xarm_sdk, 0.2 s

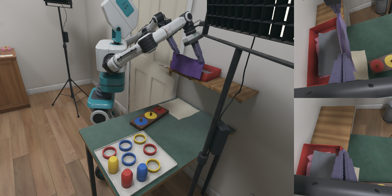R 600 -306 460, 48 -24 -85, -79 -54 -29, 2. L 491 -149 461, 53 -35 -77, -79 -54 -29, 2. Base. Camera 138 -1280 723, 13 87 -48, 99 -11 8
right.set_servo_cartesian([600.1, -305.8, 460.0, -161.0, -26.4, -64.2])
right.set_gripper_position(13)
left.set_servo_cartesian([490.7, -148.6, 461.4, -159.1, -34.3, -67.6])
left.set_gripper_position(12)
base.move(0.0, 0.0, 0.0)

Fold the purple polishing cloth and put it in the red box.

right.set_servo_cartesian([620.3, -291.0, 459.6, -161.0, -26.8, -64.1])
right.set_gripper_position(0)
left.set_servo_cartesian([511.0, -134.0, 460.6, -159.8, -34.3, -66.7])
left.set_gripper_position(15)
base.move(-0.1, -0.1, 0.0)
